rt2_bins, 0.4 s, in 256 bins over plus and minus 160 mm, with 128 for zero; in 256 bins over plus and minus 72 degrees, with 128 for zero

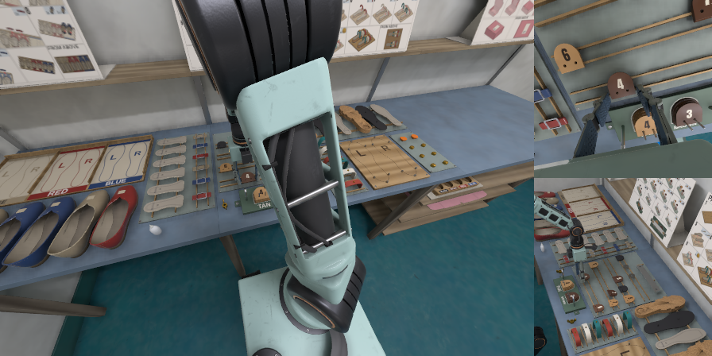R 438 78 30, 0 0 -100, 1 -100 0, 58. Base. Camera -5 116 552, 62 -16 -77, -25 -97 0

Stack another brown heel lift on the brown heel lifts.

0 128 128 128 128 128 128 180 128 128 128
